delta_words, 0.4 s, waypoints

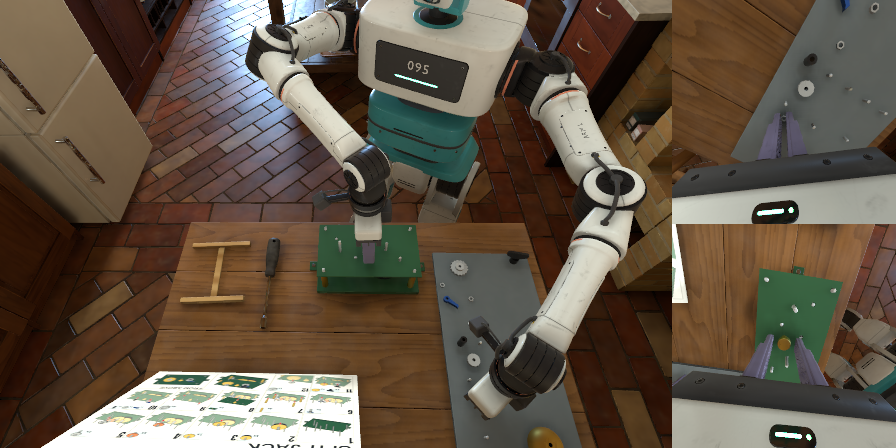R 50 701 406, 5 100 0, 2 0 100, 40. L 256 790 122, 0 100 0, 79 0 61, 9. Base. Camera 812, -3 83 56, 100 3 0

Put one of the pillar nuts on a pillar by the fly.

R up 12 tipaway 0 L up 13 close 9
